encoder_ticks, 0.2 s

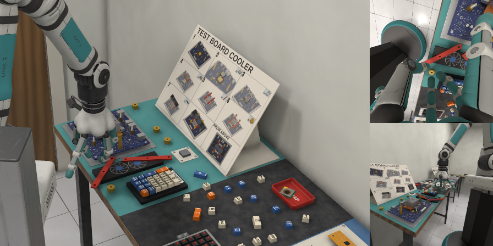R joints 30 9 139 0 32 68, 356 -169 94, 0 0 -100, -13 -99 0, 23, tips 0 -19 145, 111 -36 131, 11 16 146, -12 17 145, -112 -37 129. Torso joints 708. Base. Camera -953 -409 1085, 83 1 -56, 3 -100 4
2388,2150,3631,2049,2409,2818,23,0,-19,145,111,-36,131,11,16,146,-12,17,145,-112,-37,129,708,0,0,2048

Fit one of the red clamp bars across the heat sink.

2412,2177,3672,2047,2343,2859,19,0,-17,145,113,-36,129,10,14,145,-11,15,145,-112,-36,130,708,0,0,2048
